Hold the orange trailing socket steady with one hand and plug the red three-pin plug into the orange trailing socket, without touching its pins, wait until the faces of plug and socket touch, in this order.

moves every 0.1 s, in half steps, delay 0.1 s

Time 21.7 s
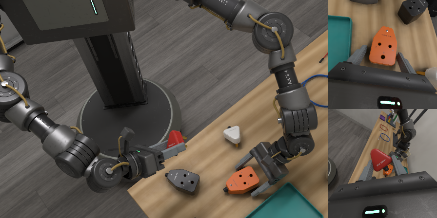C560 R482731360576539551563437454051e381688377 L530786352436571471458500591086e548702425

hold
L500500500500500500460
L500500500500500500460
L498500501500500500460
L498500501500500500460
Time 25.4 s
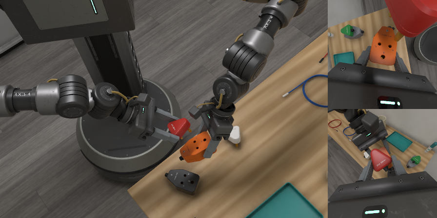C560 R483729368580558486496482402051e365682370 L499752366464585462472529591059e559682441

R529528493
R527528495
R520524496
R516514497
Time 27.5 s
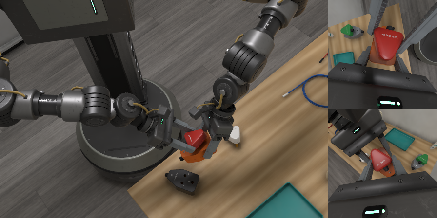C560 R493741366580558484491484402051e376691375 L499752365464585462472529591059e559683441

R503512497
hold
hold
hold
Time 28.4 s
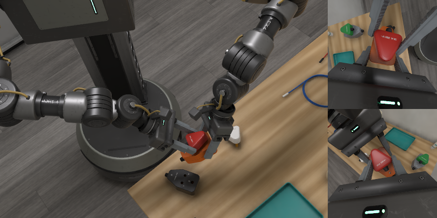C560 R494743366579559483491484402051e377692375 L499753365465585461471529591059e559683441

R507516499 L489482502497502503500
R509518498498502504500 L486480502
R509520498498502504500 L484478500
R510522496 L482476500
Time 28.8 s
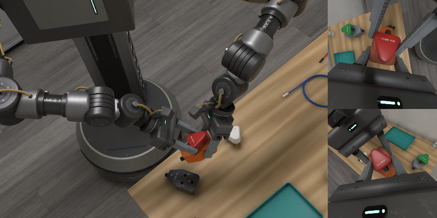C560 R495744366578560482491483402051e378692376 L499752366466585461471530591059e559682441

R510524496500502506500 L482476500
R510524496 L482476500495504507500
R511522498 L482476500
R511522498497504505500
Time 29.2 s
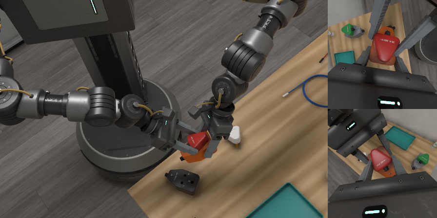C560 R495744366578560483491483402051e379692376 L499752366465585461471530591059e559682441

hold
hold
R509518498500502503500 L482478500
R506514498 L484482500498502504500
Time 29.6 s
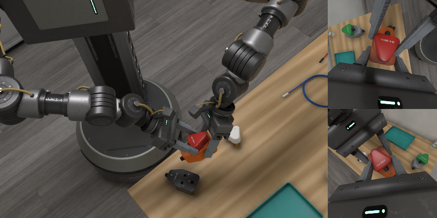C560 R495744366578560482491482402051e379691376 L499752366465585461471530591059e559682442

R504510499 L489486499
R503504500498502501500 L493488501498502501500
R503500503500500500500 L496492501
R501498502 L498496501500500500500
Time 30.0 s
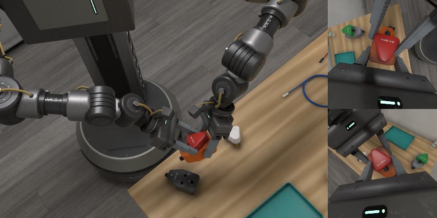C560 R495744366578560481490482402051e379691376 L499752365465585461472530591059e559682442

R500496503 L500500500
R500494503 L503500500
R500494503
L501502502
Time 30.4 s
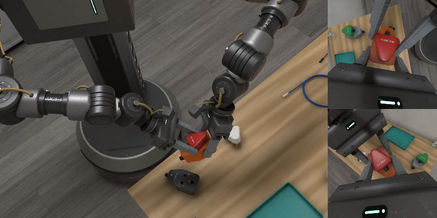C560 R495744366577561481490482402051e379691376 L499751365464585461472530591059e559682442

hold
hold
R498494501502500499510
R498494501502500499507
hold
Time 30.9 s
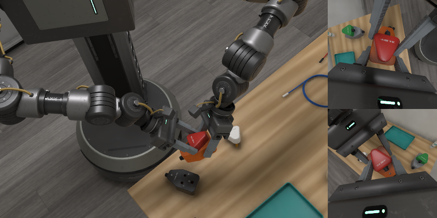C560 R495744366577560482490483402055e379691376 L499752366465585461472530591059e560682442

L500500500
R498500501
hold
R498498501
R489490502
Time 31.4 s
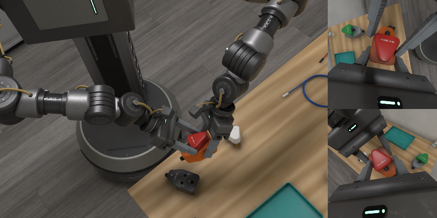C560 R495743366578560482490483402058e378691376 L499752366465585461472530591059e559683442

R476480505
R460470509
R450462512 L502500499
R441456515 L522510491502498509500
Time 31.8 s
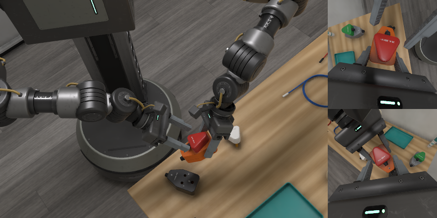C560 R488738367578560482490483402058e374688374 L499752365465585461472530591059e560683442

R438452514 L546522483507496517500
R450460512 L568534475510494523500
R463470509 L581540471511494528500
R480484504 L590546469512492529500
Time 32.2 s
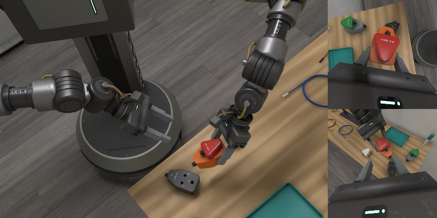C560 R477729370578560482490483402058e362682370 L510758361455582465466521592059e560685444

L586544467512492529500
R500500500 L574548469512494526500
L561552473510496520500
L535556480508496512500
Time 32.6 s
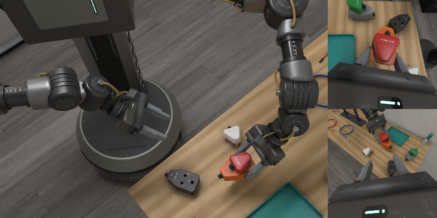C560 R475728370578560482490483402058e360681369 L527768355439574470459504591059e557690437

L515558487505498506500
L499554493
L493552495
L492540497
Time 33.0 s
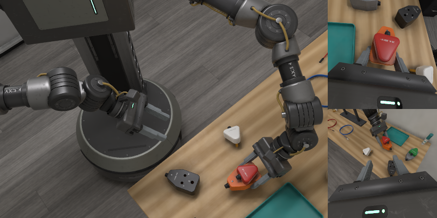C560 R475728370578560482490483402058e360681369 L530780352436572471458499591059e551698426

R498500501 L496530498
L497518500
L498510501
hold
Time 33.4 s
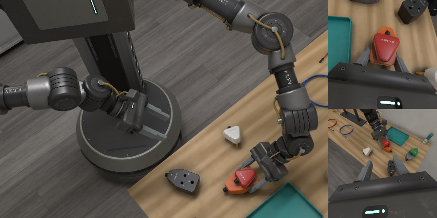C560 R475728370578560482490483402058e360681369 L529786352436572471458500591059e548702424

L501502502
L501502502502500499500
hold
L500502500502500499527
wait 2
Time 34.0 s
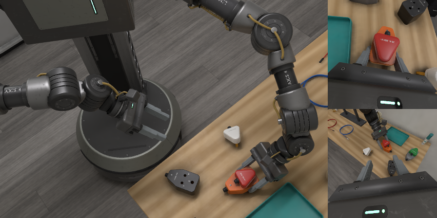C560 R475728371578560482490483402058e360681369 L529786352436571471458500591059e548703424

hold
hold
hold
hold
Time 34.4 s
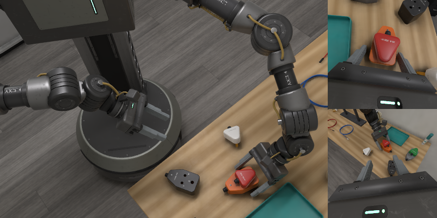C560 R475728371578560482490483402058e360681369 L529786352436572471458499591086e548703424

L500500500
L501498502
L505486503e511484509
L512472505
L518458508
L518452508
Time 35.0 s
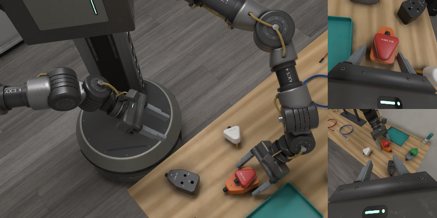C560 R475728370578560482490483402058e360681369 L531784352437572471458499591086e550700425

L521446511
L523442511
L525434513
L527430513
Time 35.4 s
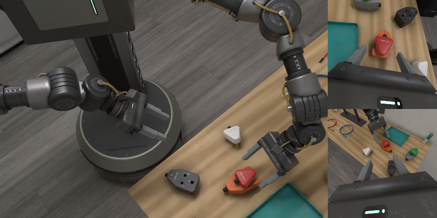C560 R475728371578560482490483402058e360681369 L535773354437572471458499591086e553693429

L526428512
L523432511
L518446508
L514462507
